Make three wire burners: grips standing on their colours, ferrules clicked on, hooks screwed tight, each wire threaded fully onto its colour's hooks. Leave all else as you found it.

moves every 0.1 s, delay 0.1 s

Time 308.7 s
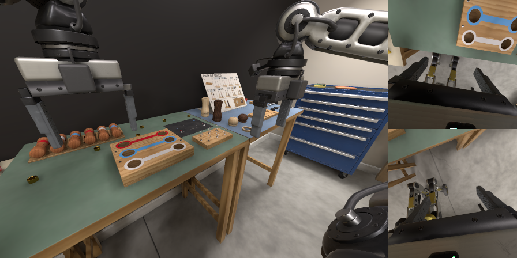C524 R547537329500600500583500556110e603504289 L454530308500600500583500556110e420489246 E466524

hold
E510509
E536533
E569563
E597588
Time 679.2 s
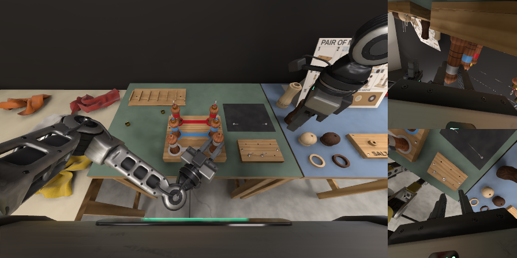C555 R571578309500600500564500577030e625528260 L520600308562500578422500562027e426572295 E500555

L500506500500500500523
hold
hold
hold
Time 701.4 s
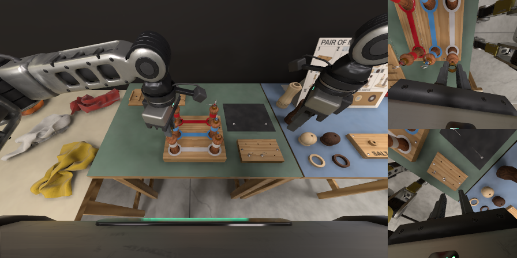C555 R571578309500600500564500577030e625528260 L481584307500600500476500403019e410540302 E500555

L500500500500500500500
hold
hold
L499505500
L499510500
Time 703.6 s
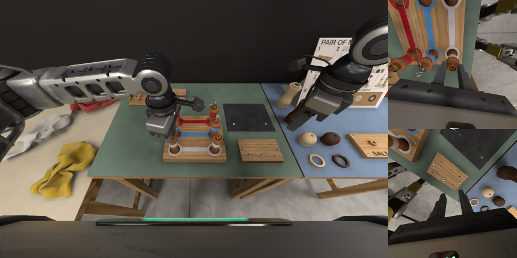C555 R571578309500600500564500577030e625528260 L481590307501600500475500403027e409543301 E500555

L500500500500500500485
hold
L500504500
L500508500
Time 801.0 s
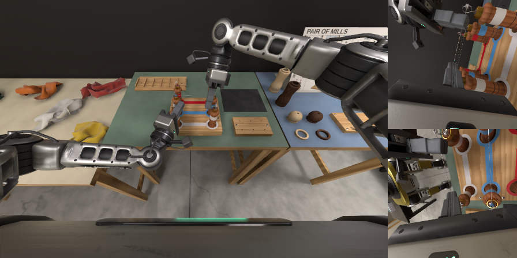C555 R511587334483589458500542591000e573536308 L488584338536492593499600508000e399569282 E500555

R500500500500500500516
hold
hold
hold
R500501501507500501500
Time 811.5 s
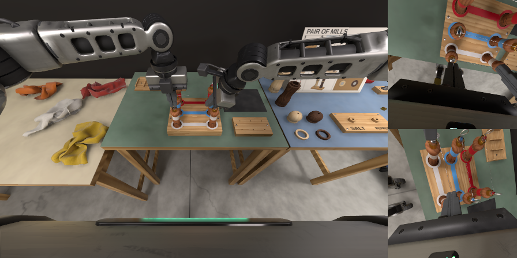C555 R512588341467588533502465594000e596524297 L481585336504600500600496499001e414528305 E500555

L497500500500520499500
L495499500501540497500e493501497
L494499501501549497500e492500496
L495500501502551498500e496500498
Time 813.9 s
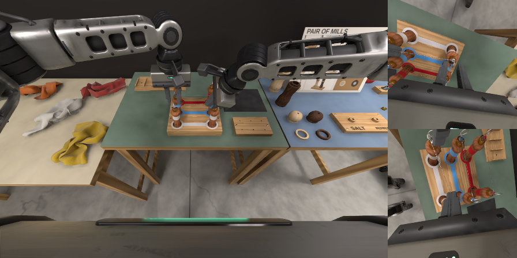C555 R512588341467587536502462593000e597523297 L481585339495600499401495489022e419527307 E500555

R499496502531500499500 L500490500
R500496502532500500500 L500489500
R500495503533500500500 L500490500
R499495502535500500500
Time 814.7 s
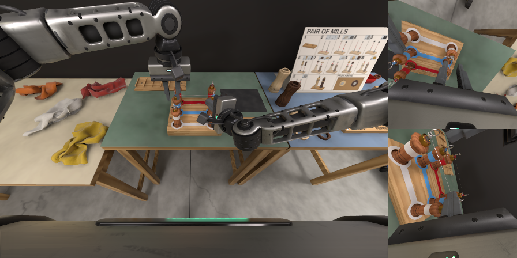C555 R512585342467524591500403525000e596547295 L481580339495600499401495489022e419525307 E500555

R499498499508500500500
R500499500503500500500
hold
hold
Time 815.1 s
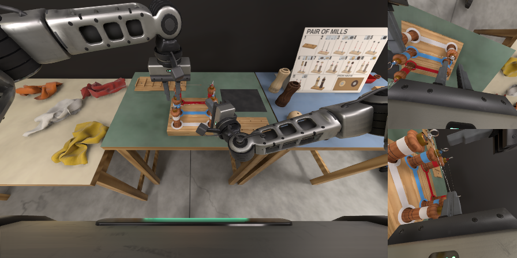C555 R512585342468513594500401514000e596549295 L481580339495600499401495489022e419525307 E500555

hold
hold
R500502502485500500500e509494496 L498497499500497500500
R500504502470500500500 L495494498500495500500
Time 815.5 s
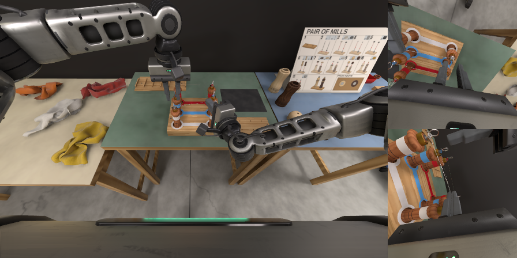C555 R512585342468520592500402522000e597548294 L481579339495600499401495488022e419525307 E500555

R500504499464500500500 L491492495501490500508
R499504498465500500500 L485494491501483500500
R500505498466500501500 L479496489501477500500
R500505498466500501500 L476497487500473500500
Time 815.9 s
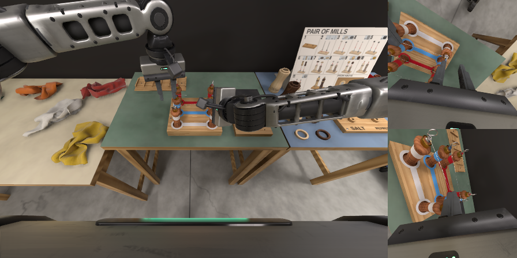C555 R512587342467563571501425566000e599535295 L475577336495600500406495465030e412524304 E500555

R501505497466500500500 L474499485500471500500e474496486
R500504497466501500500e493487506 L473501484500469500500e486496491
R500505496464501500500e490510507 L471501484501467499500
R500506494459500501500e484522510 L468501483501464499500
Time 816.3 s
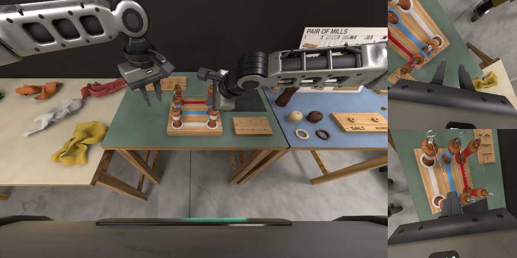C555 R512588341468589532502466594000e596530297 L463577329496600498432496427030e401523297 E500555

R499506493457500501500 L466502481501461499500
R499506492457500501500 L466502481501461500500
R499505492458500501500 L466502481500461500500
R499504492463500501500 L464501480500458500500
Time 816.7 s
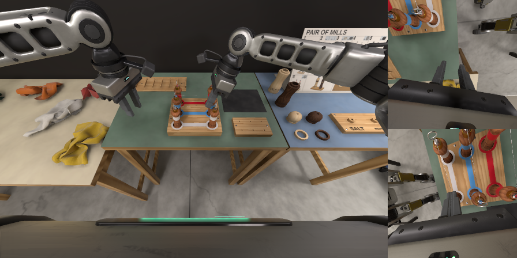C555 R512590339466590474502528596000e584537304 L448578321498600499482498402030e387525285 E500555

R499502493471500501500 L461502478501455500500
R500502495485500500500 L460502478501455500500
R500502497499500499500 L463501479501457499500
R501503500514500499500 L471501484500466499500
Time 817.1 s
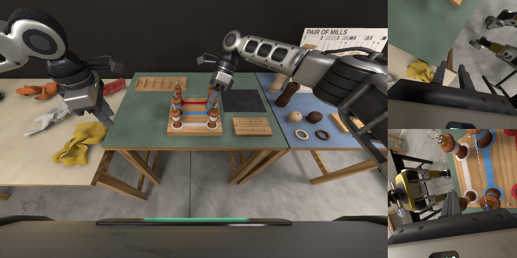C555 R511591336465581452501551586000e576541306 L432579312500600500546500411030e375527267 E500555

R501503502526500499500e534488489 L481501489500477500500
R501503503534500499500 L490500494500488501500
R501503503536500500500
R500502502529500500500
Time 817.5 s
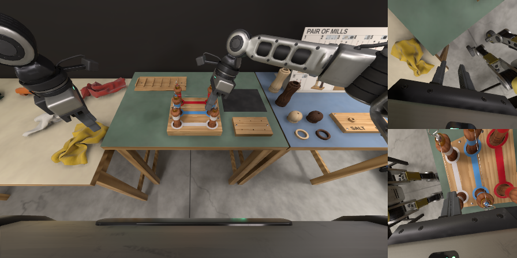C555 R512591338466594493502508600000e590535301 L426578309500600500565500424030e373527261 E500555

R500502501519500500500
R500502501510500500500
R500502500504500500514
hold
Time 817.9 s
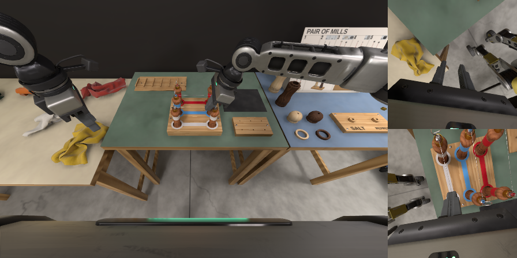C555 R512592338466594511502489599013e594535299 L426578309500600500564500423030e373527261 E500555

hold
hold
R500500500
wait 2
R502496499
R504490499
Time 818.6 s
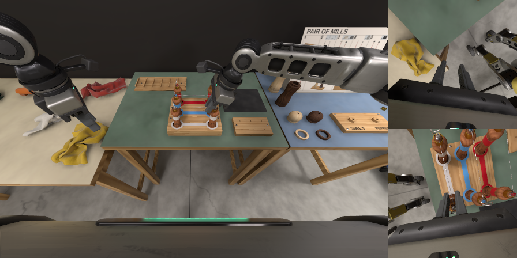C555 R512592338466594511502489599014e594534299 L426578309500600500564500423030e373527261 E500555

R509481497499501500500
R515476494499502499516e512484493
R526478489498506497500 Le500497499
R536483484496511495500 L500500500
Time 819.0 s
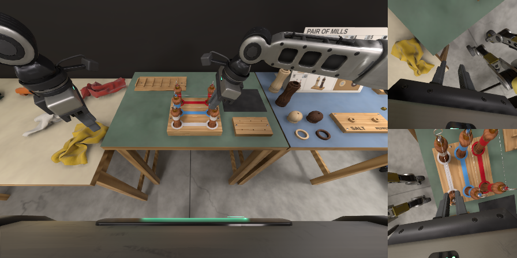C555 R517583336468594511504490599030e600529295 L426578309500600500564500423030e373527261 E500555

R544490479495515494500
R549496476495517493500
R551499474494518492500
R552498474493519492500
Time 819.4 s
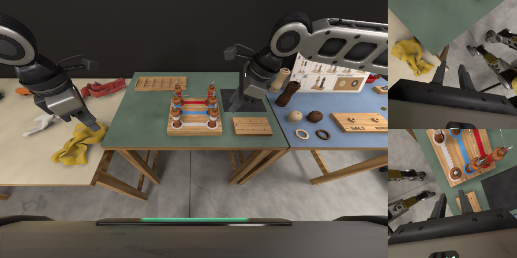C555 R536580327479597510526495597030e612526283 L426578309500600500564500423030e373527261 E500555

R552498474493519492500
R552498474494519491500
R550499475494518492500
R546499477494516493500
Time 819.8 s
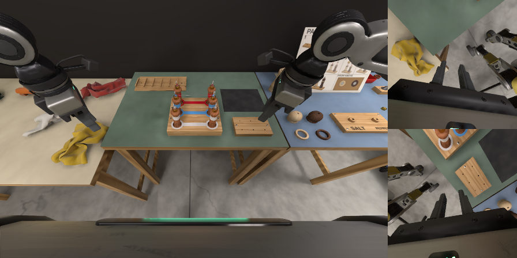C555 R558579315493600506551499586030e621526268 L426578309500600500564500423030e373527261 E500555

R535499482495512494500
R523499488497508496500
R511499494498504498500
hold
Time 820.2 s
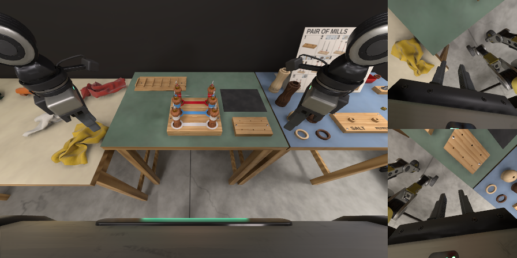C555 R571578308500600501564500577030e625527260 L426578309500600500564500423030e373527261 E500555

hold
hold
hold
hold
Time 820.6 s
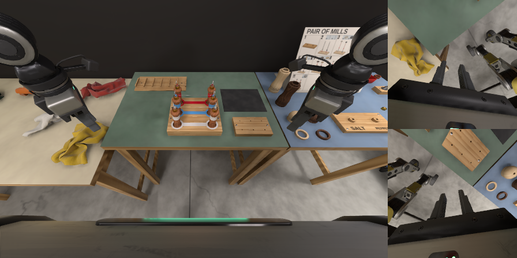C555 R571578308500600500564500577030e625527260 L426578309500600500564500423030e373527261 E500555

hold
hold
hold
hold
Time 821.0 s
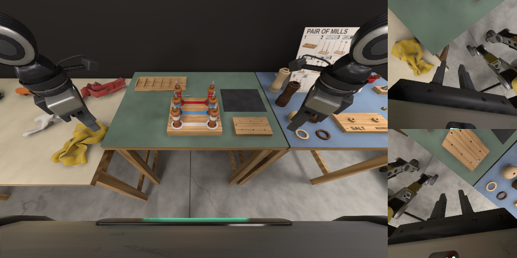C555 R571578308500600500564500577030e625527260 L426578309500600500564500423030e373527261 E500555

hold
hold
hold
hold
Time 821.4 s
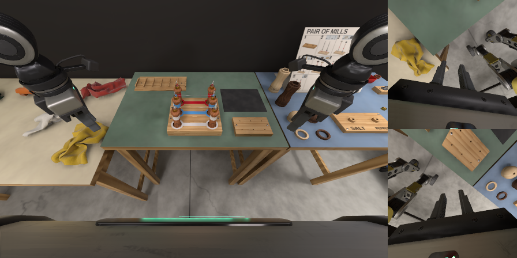C555 R571578308500600500564500577030e625527260 L426578309500600500564500423030e373527261 E500555

done
